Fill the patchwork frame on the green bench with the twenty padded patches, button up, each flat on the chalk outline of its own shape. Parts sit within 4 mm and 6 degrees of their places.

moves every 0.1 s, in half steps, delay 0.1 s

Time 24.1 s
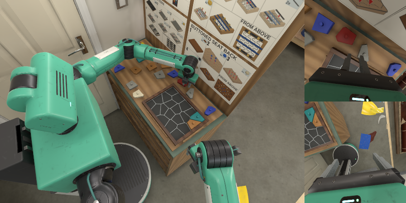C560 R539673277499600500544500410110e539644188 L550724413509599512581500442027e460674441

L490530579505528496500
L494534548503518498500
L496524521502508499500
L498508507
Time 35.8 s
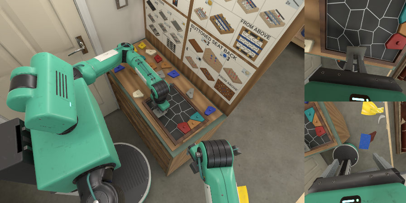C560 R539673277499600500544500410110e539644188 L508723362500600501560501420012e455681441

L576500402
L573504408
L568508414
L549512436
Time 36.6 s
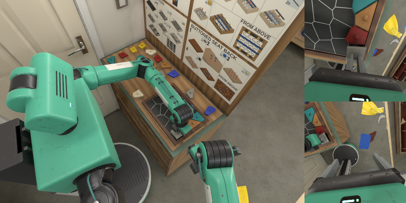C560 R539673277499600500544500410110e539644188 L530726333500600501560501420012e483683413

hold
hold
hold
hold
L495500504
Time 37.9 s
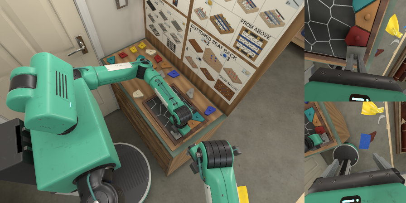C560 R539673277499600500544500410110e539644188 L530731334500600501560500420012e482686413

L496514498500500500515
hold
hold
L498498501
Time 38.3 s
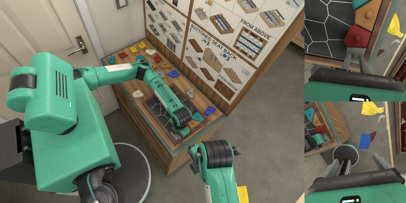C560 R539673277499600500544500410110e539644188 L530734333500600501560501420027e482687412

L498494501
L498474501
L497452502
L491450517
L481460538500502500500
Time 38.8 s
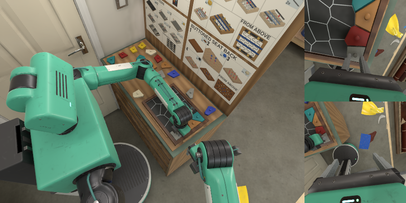C560 R539673277499600500544500410110e539644188 L530729334500600501560500420027e482685413

L470476572500506500500e462482562
L456488600500508500500e438484584
L449496616500508500500e417488595
L447496620500508500500
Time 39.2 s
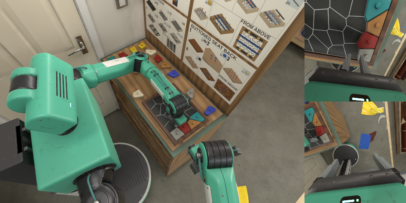C560 R539673277499600500544500410110e539644188 L525724347500600501557500418027e474682425

L447498620500508500500
L448500622500508500500
L448500622500508500500
L448498622501508502500
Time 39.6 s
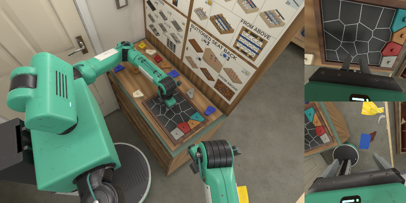C560 R539673277499600500544500410110e539644188 L514724373501600500552500415027e453679444

L446498623501508502500e389466553
L446500623500508500500
L448498622500510500500
L448498622501510502500
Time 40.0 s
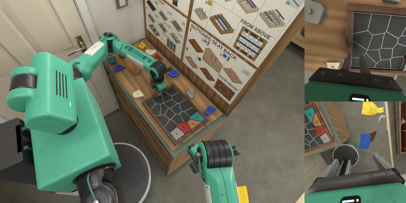C560 R539673277499600500544500410110e539644188 L503724399501600500547500412027e428673456

L448498622501508502500
L448498622500508500500
L450498621500508500500
L450498621503508500500e423464502
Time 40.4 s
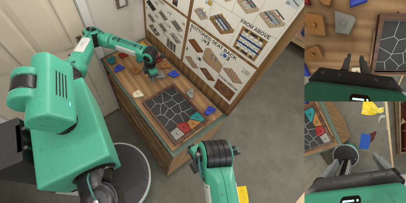C560 R539673277499600500544500410110e539644188 L492724426500600499540499408027e405666460

L448498619503508500500
L448498622500508500500
L448500622500508500500
L450498621502508499500
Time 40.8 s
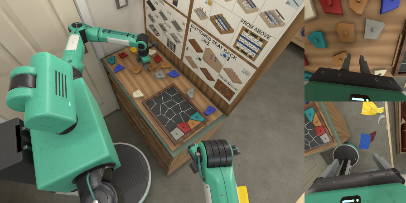C560 R539673277499600500544500410110e539644188 L482724452500600499535499406027e389660459

L448498619502508499500
L448498619501508502500
L448500619501508502500
L448502619502508499500
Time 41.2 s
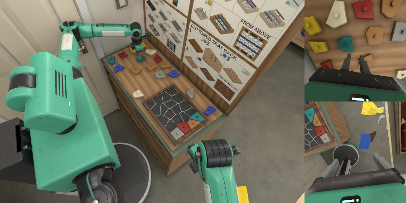C560 R539673277499600500544500410110e539644188 L471724478500600499529499404027e380656458

L449512616502508499500
L453522605501508502500
L468534579501506502500
L480540549503504500500
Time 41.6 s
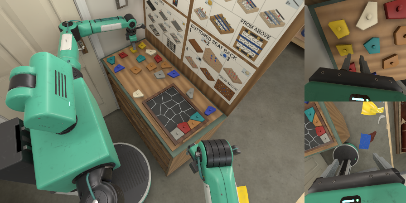C560 R539673277499600500544500410110e539644188 L460727503500600499523499403027e380657458

L490526523e511506501
Le506500501
L500496497
hold
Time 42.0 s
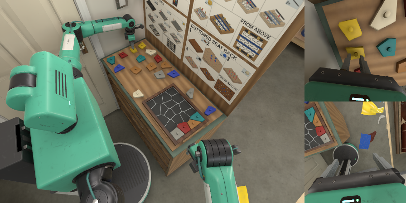C560 R539673277499600500544500410110e539644188 L458732510500600499521499402027e382658458

hold
hold
L501498494
L502498493
hold
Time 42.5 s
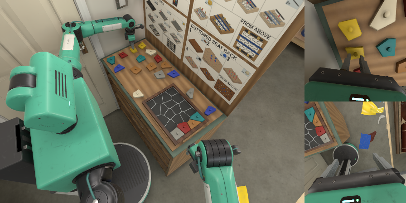C560 R539673277499600500544500410110e539644188 L458732510500600500521500402027e382658458

hold
hold
L500506500
L498516501
L498518501
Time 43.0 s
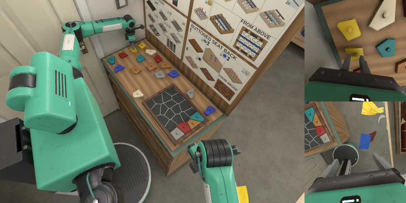C560 R539673277499600500544500410110e539644188 L458733510500600500521500402027e382659458

L499514498500500500473
L500506497
hold
hold
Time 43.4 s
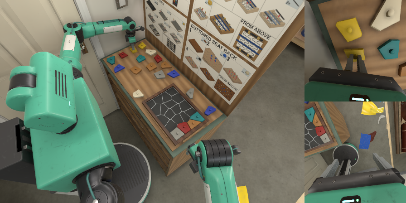C560 R539673277499600500544500410110e539644188 L458737510500600500521500402013e383660458

L499494498
L499470498
L501442494
L509434483500496500500
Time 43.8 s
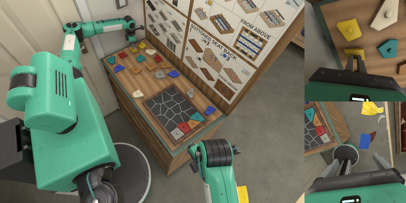C560 R539673277499600500544500410110e539644188 L458733510500600500521500402013e383659458

L520444467500490500500
L540464438500480500500
L558482414500472500500
L568494399500468500500e525502506
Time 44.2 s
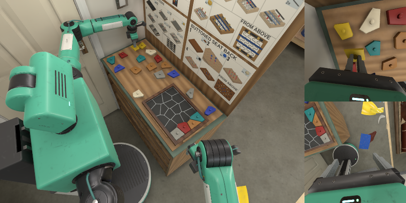C560 R539673277499600500544500410110e539644188 L465723501500600500532500405013e381657458

L572496393499466498500
L572496393499466498500
L570498392497466500500
L572498393500466500500
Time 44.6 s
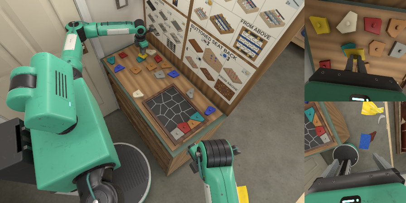C560 R539673277499600500544500410110e539644188 L480723478500600500554500416013e387658459

L572498393500466500500
L572500393499466498500
L572500393499466498500e578520500
L572498393500466500500e584516498
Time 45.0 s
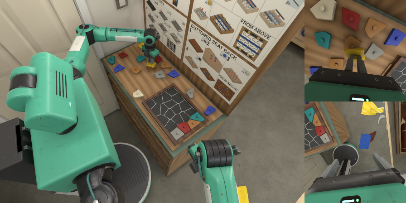C560 R539673277499600500544500410110e539644188 L495723456500600500573500432013e400663460

L570496395500466500500
L570498395499466498500
L572498393499466498500
L572498393500466500500
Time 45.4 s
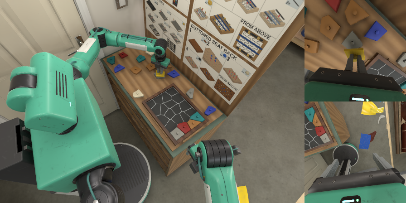C560 R539673277499600500544500410110e539644188 L511723433500600500588500453013e418668459

L572498393500466500500
L570498395499466498500e604516462
L570498395499466498500
L570498395499468498500
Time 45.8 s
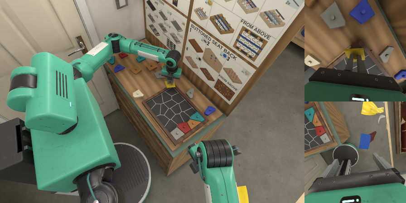C560 R539673277499600500544500410110e539644188 L526723411500600501597500476013e439673452

L570500395500468500500
L570500395500466500500
L570500395499466498500e594508429
L566504400499468498500
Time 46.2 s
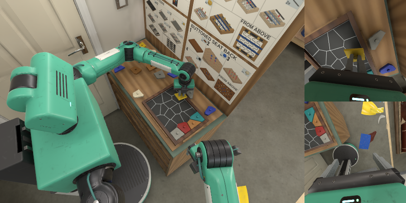C560 R539673277499600500544500410110e539644188 L542723388499600500600501501013e461677439

L561508406502470499500
L546512429502476499500
L528512455499486498500
L511508481499494498500
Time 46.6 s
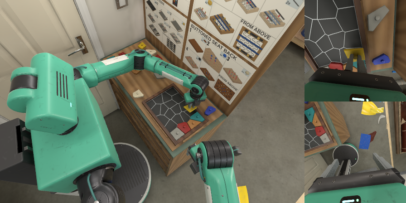C560 R539673277499600500544500410110e539644188 L554725370499600501598500521013e477678424

hold
hold
L497498502
hold
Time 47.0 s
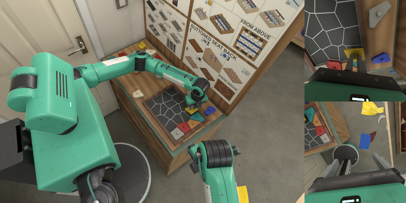C560 R539673277499600500544500410110e539644188 L555726369500600501598500522013e478679422

hold
L497498502
L494498505
hold
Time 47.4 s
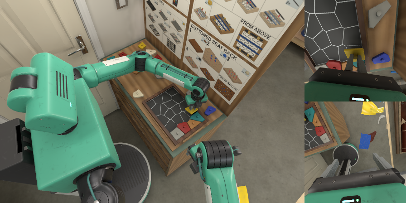C560 R539673277499600500544500410110e539644188 L555726369500600501598500522013e478679422

hold
hold
L499510498
L499522498
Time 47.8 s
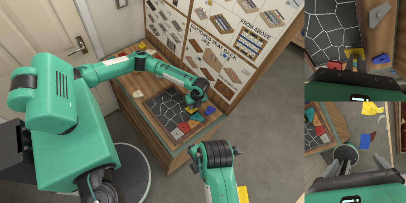C560 R539673277499600500544500410110e539644188 L555726369500600501598500522013e478679422

L497530500
L498530501
L498522501
L498514501500500500514
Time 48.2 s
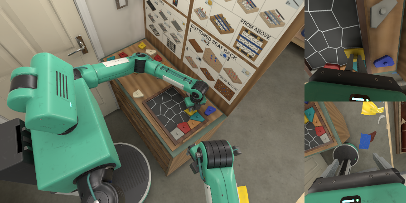C560 R539673277499600500544500410110e539644188 L555733369500600501598500522013e478682421

L498506501
hold
hold
L496494501
L496472501e504484505
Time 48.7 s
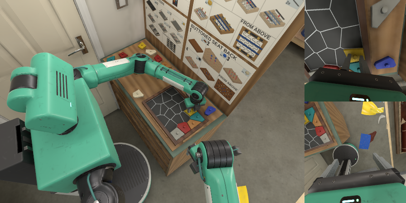C560 R539673277499600500544500410110e539644188 L555734369499600501598500522027e477683421

L500452500e508472504
L514450502503506500500
L532460503506516501500
L562478505510530500500
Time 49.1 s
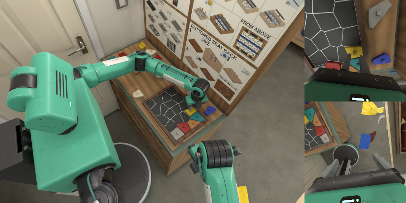C560 R539673277499600500544500410110e539644188 L556727369500600501598500520027e479678421

L586492506516542500500
L597508508517548499500
L597518508518548496500
L575530508515536496500
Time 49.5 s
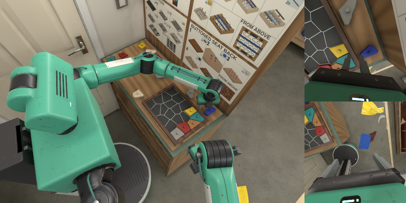C560 R539673277499600500544500410110e539644188 L573725370500599511600500493027e490672409

L545534506510524497500
L519524505
L504508502500504497500
hold
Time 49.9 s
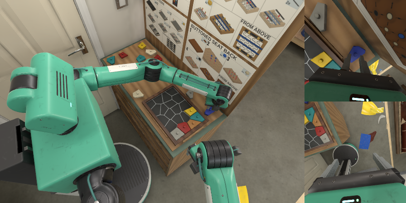C560 R539673277499600500544500410110e539644188 L585731371504598518597501474027e496671397

hold
hold
hold
hold
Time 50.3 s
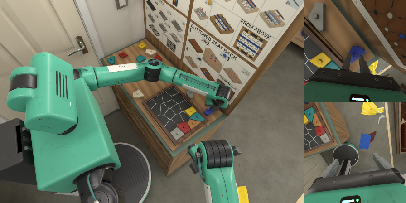C560 R539673277499600500544500410110e539644188 L585731371505598518596500473027e496671397

L497500500
hold
L497498500
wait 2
L496508501
L494516502e502506493
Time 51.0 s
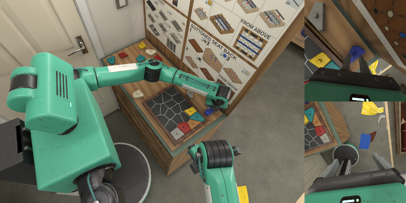C560 R539673277499600500544500410110e539644188 L585731371505598518596500473027e496671397

L494520502e502504493
L497514502500500500473
L497508500
hold
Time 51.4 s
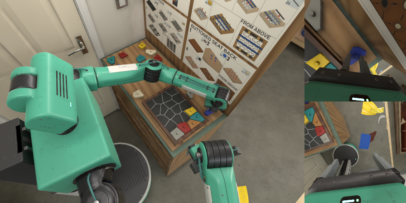C560 R539673277499600500544500410110e539644188 L585735371505598518596500473019e495672397

hold
L497494500
L497470500
L496444501500502500500
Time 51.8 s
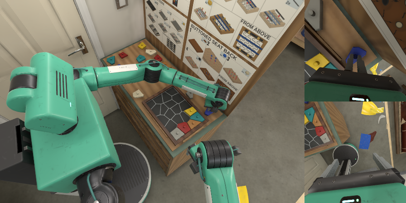C560 R539673277499600500544500410110e539644188 L585735371504598518596500473013e496672396

L487438500500512500500
L475450497500526500500
L458470492499548498500
L443484489499568498500e468500566
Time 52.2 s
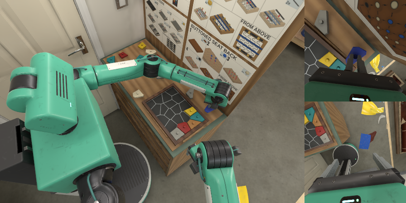C560 R539673277499600500544500410110e539644188 L582724370507598517592500460013e494668402

L433494486500580500500e462500568
L431496483500584500500e462498562
L430498481500586503500e460500556
L429498484500586503500e463502550
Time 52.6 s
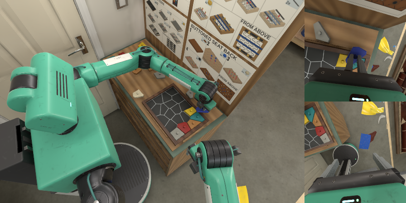C560 R539673277499600500544500410110e539644188 L568723367516598510554500416013e486668417

L429500484498586501500e461500548
L428502483500586500500
L431502483500584500500
L436508484500578500500
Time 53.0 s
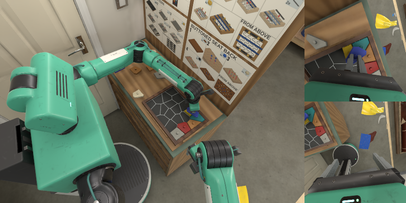C560 R539673277499600500544500410110e539644188 L553723363518598499494501400013e477668428

L453512489500560500500
L469514493500538500500
L485508497501518502500
hold
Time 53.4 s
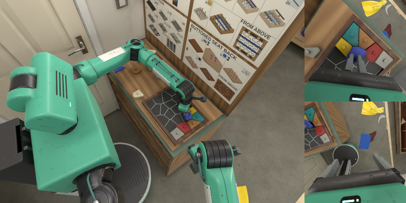C560 R539673277499600500544500410110e539644188 L545726361516598493456501410013e472669433

hold
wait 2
L497498502
hold
L497498502
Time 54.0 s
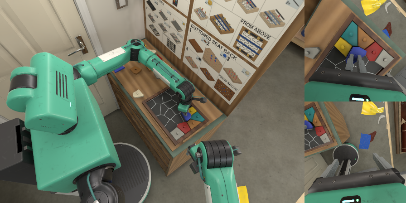C560 R539673277499600500544500410110e539644188 L545726361516599493456501410013e472669433

L497498502
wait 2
L498510501
L498522501
L498530501e499510498
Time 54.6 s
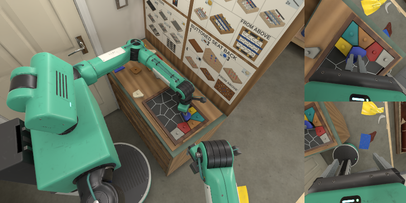C560 R539673277499600500544500410110e539644188 L545727361516599493456501410013e471669433

L497528502
L497522502
L497516500499500498514
L497508500
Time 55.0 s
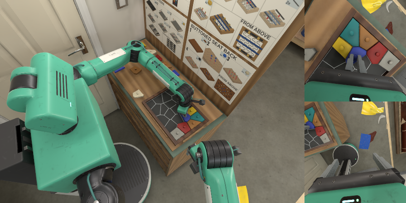C560 R539673277499600500544500410110e539644188 L545733362516599493456501410013e471672433

L498500501500500500500
hold
L498494501
L496474501
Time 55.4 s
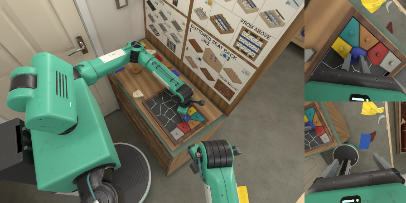C560 R539673277499600500544500410110e539644188 L545734362516598493456501410027e471672433

L495452504
L490450516
L477462533
L461476564500502503500
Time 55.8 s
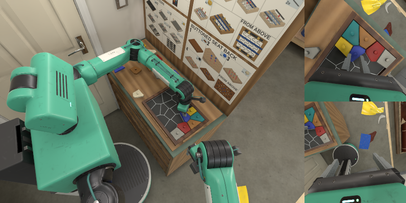C560 R539673277499600500544500410110e539644188 L544726363516598493456501410027e470669434

L445488592501502504500e429482558
L437498608501502504500
L434498610502502503500
L434498610504502505500
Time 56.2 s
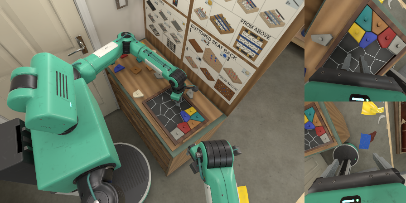C560 R539673277499600500544500410110e539644188 L534723380514599493455500411027e456665446

L434500610
L434500610502500506500e406482538
L434500610502502506500e408480531
L434498610504502505500e410482525
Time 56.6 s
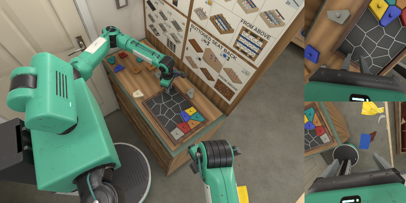C560 R539673277499600500544500410110e539644188 L520724404511599494454500411027e435663456

L434498610504502505500e409482520
L434498610
L435498612502502503500
L435498612504502505500
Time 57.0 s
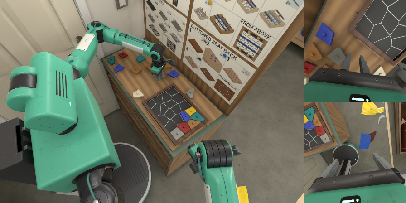C560 R539673277499600500544500410110e539644188 L506723428508600496452500412027e414659460

L435498609502502506500
L435500609502500506500
L435500609504500505500
L434498610502502503500e446482496
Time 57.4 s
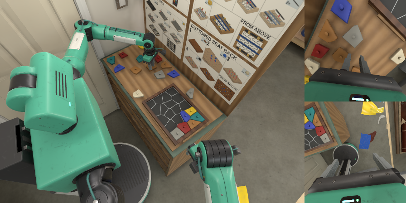C560 R539673277499600500544500410110e539644188 L493724451504600497451499413027e398657461

L433502609502502503500
L437510605504502505500
L441524597
L455534573502500503500
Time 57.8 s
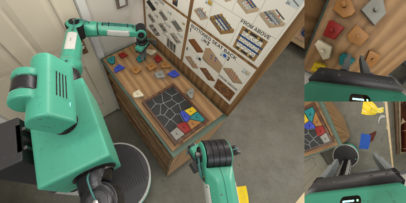C560 R539673277499600500544500410110e539645188 L479725475501600498450499413027e388654460

L470540546
L488526520
L497508505503500500500
hold
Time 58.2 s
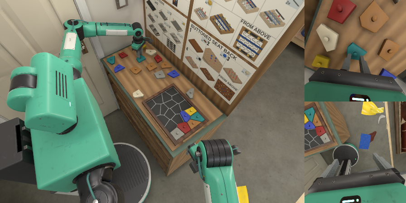C560 R539673277499600500544500410110e539645188 L473732487500600499450499413027e386655459

L499496496
hold
Le503494500
hold
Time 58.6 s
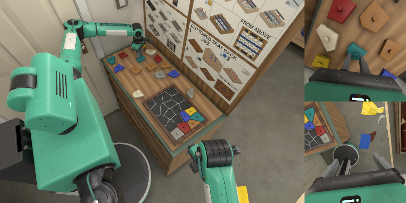C560 R539673277499600500544500410110e539645188 L473732486500600500450500413027e386655459

hold
hold
hold
L500508497
